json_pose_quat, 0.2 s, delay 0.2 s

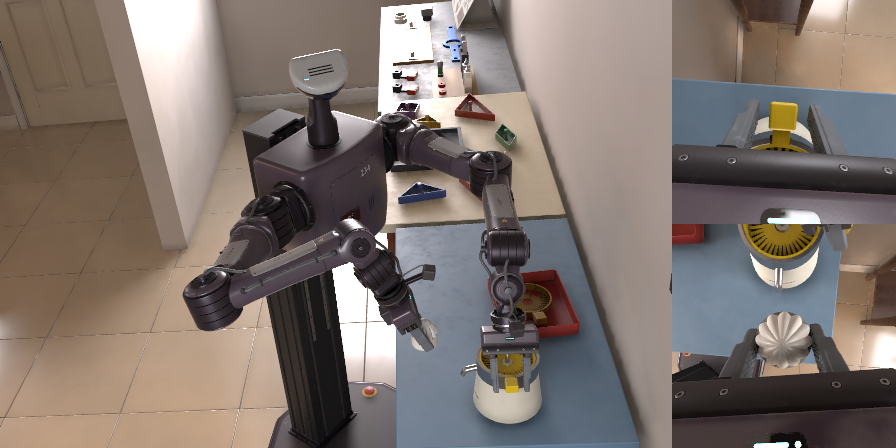R 440 -177 219, 29 31 -91, 72 -69 0, 53. L 616 -128 134, 24 -33 -91, -81 -59 0, 50. Base. Camera 1225 -1192 1348, -59 60 -54, 76 64 -11
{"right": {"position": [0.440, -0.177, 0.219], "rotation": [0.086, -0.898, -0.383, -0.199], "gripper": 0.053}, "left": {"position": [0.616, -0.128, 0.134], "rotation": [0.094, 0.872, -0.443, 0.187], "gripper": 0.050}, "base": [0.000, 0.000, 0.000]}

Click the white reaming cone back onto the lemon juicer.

{"right": {"position": [0.442, -0.176, 0.220], "gripper": 0.043}, "left": {"position": [0.616, -0.126, 0.156], "rotation": [0.094, 0.872, -0.442, 0.188]}}
